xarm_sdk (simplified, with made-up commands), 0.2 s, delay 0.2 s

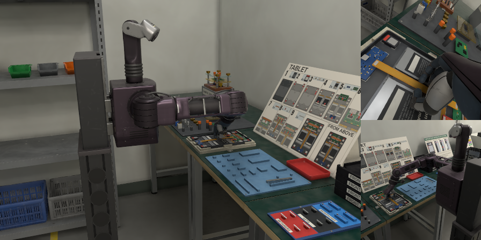R 433 182 13, -18 -9 -98, 1 100 -10, 6, tips 14 24 91, 16 49 91, 5 36 58, -8 34 52, -18 34 47. Base. Camera -90 -1266 565, 23 93 -28, 97 -24 -2
arm.set_servo_cartesian([432.5, 182.4, 12.7, -174.4, -10.1, 178.1])
arm.set_gripper_position(62)
arm.move_thumb(14.1, 24.0, 91.0)
arm.move_index(15.6, 48.6, 91.2)
arm.move_middle(5.3, 36.4, 58.3)
arm.move_ring(-8.1, 33.9, 52.1)
arm.move_little(-18.2, 33.8, 47.5)
base.move(0.0, 0.0, 0.0)

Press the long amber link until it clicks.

arm.set_servo_cartesian([432.0, 182.5, 18.5, -174.4, -10.2, 178.1])
arm.set_gripper_position(94)
arm.move_thumb(14.1, 23.2, 91.1)
arm.move_index(14.5, 53.3, 92.1)
arm.move_middle(5.2, 36.4, 58.9)
arm.move_ring(-8.2, 33.9, 51.9)
arm.move_little(-18.0, 33.8, 47.5)
